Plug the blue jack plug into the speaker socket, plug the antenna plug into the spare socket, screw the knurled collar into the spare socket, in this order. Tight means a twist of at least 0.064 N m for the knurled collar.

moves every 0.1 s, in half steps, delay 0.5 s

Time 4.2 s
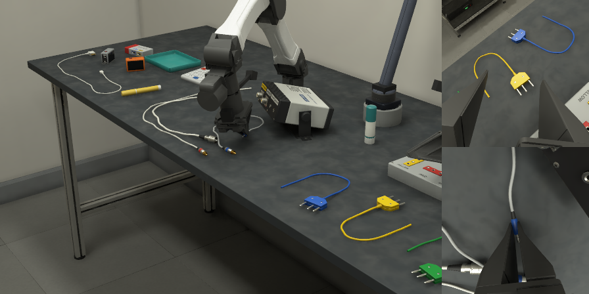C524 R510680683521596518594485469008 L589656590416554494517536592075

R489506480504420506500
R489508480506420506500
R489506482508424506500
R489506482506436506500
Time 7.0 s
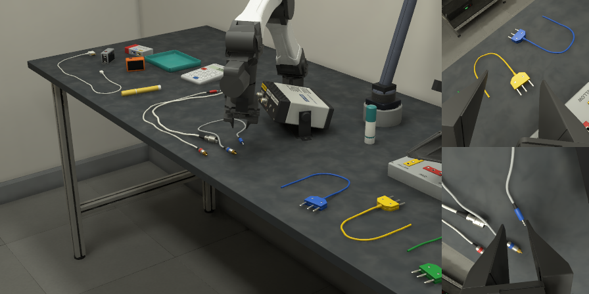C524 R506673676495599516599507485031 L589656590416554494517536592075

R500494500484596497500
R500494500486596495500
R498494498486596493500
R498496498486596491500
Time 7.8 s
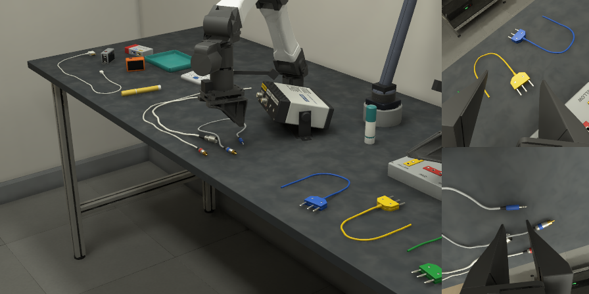C524 R505671675503600496527496404031 L589656590416554494517536592075

R498504498487590480500
R498508500487584480500
R498516500491564484500
R498524498494542490500
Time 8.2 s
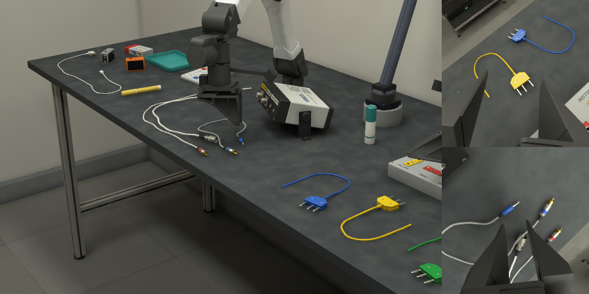C524 R505671674504599486471488405031 L589656590416554494517536592075

hold
R498510502498510498500
hold
hold
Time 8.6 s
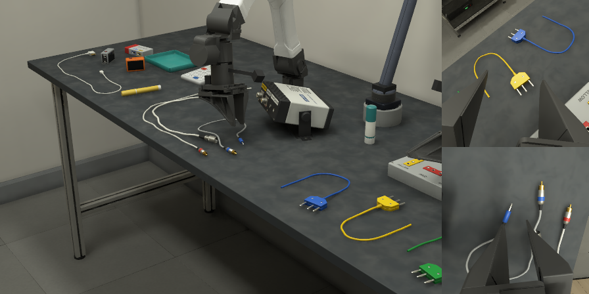C524 R504672674506597477427488433031 L589656590416554494517536592075

R508504502498504500500
R516512505
R516528507500506498500
R514540505502504498500
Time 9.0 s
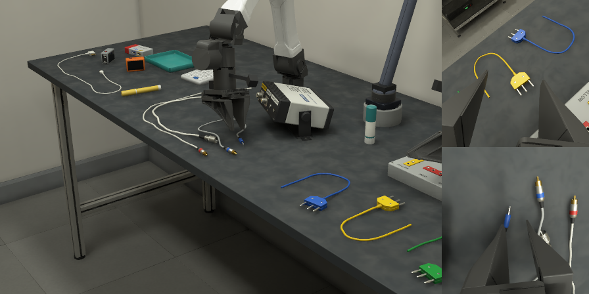C524 R504675674505597474418489443031 L589656590416554494517536592075

R508540502
R504536502
R504530502
R504524502
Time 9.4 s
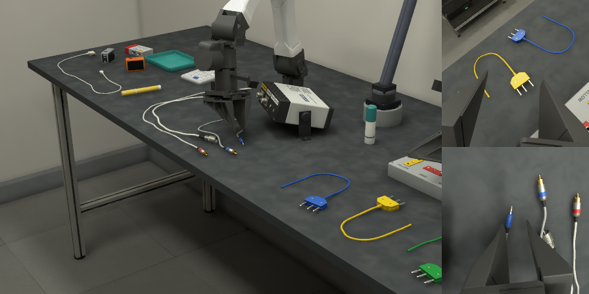C524 R506677674505596474417489445031 L589656590416554494517536592075

R504516502
hold
hold
R504518502502500500469
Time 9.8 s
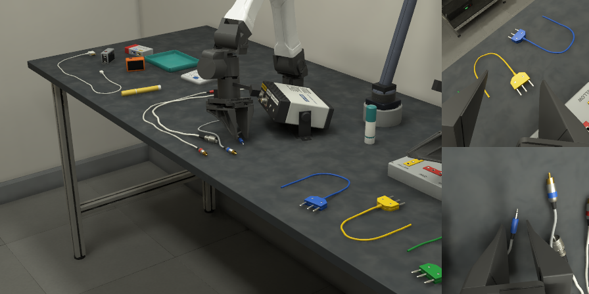C524 R507682675505596474417490446031 L589656590416554494517536592075

R504524502
R502524502
hold
R502520504504500500500
R504518506
R504502510504492502500
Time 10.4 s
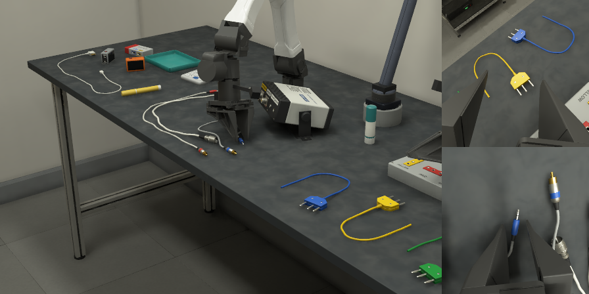C524 R507683675505596474417490446024 L589656590416554494517536592075

R503482514504482504500
R505460518500458510500
R503442518495434518500
R501434518487416525500
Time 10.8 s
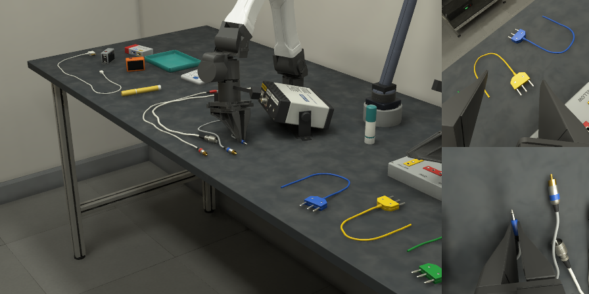C524 R507684674505596473417489446007 L589656590416554494517536592075

R503436520485408529500
R505444526485404529500
R507448530487404529500
R511450530487406529500
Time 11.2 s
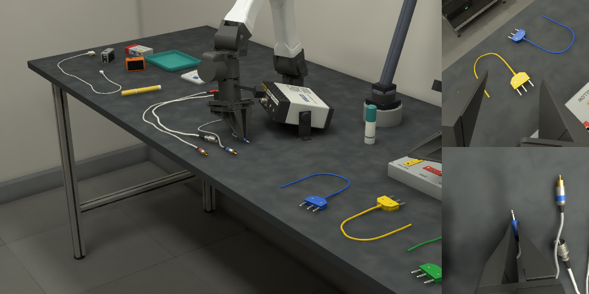C524 R508682676507597475423489437007 L589656590416554494517536592075

R517450529487414529500
R523456529489434522500
R531464525493456514500
R525476513494476508500
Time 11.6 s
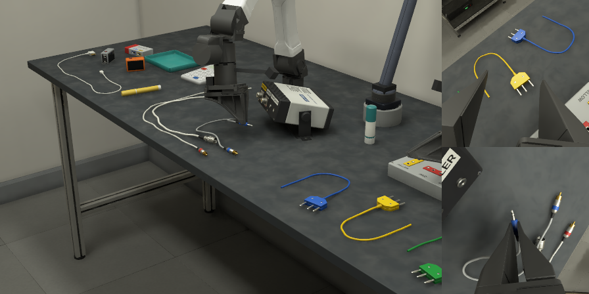C524 R509672680506596472466475409007 L589656590416554494517536592075

hold
hold
hold
R514500505500502498500
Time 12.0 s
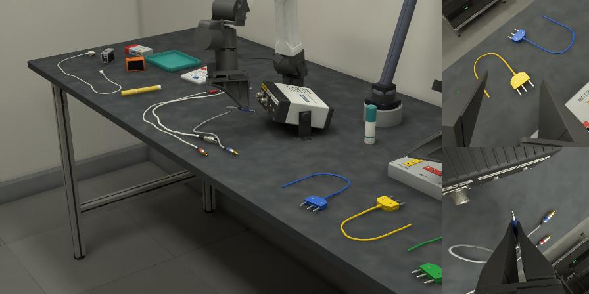C524 R512665685507595469518468407007 L589656590416554494517536592075

R524502507498504496500
R528504507
R526506505
R522504503500502500500
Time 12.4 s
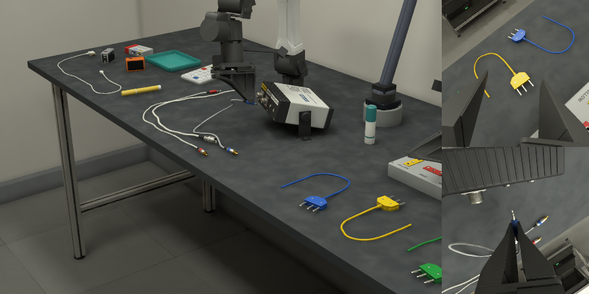C524 R514662687506594467529467410007 L589656590416554494517536592075

R516502501
R510500500
hold
hold
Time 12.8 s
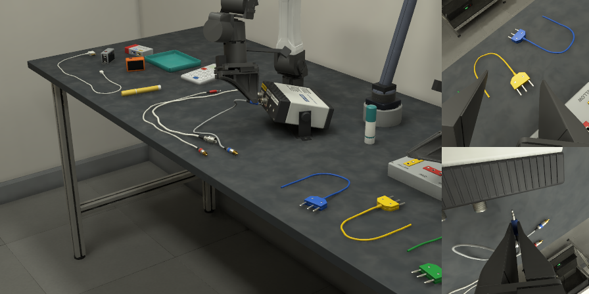C524 R517662688507594467527466410007 L589656590416554494517536592075

hold
R500500500500498496500
R500502500502498490500
R506502502
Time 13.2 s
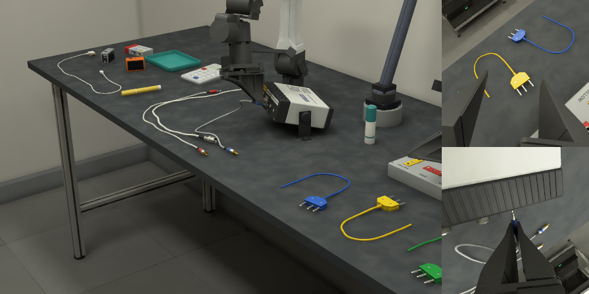C524 R520663688507594467526467409007 L589656590416554494517536592075

R508502502
R512502502502498496500
R520502507502498492500
R541502518507498486500
R559502528511496478500
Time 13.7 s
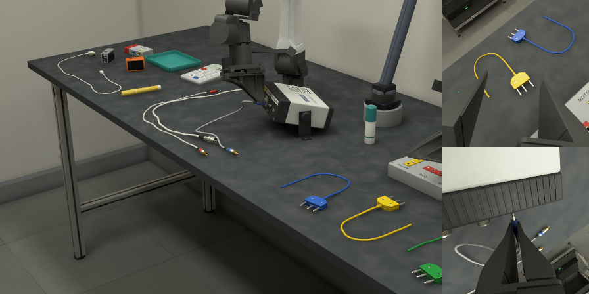C524 R520663689511594468525466409007 L589656590416554494517536592075

R563502530513494475500
R563502528
hold
hold
hold
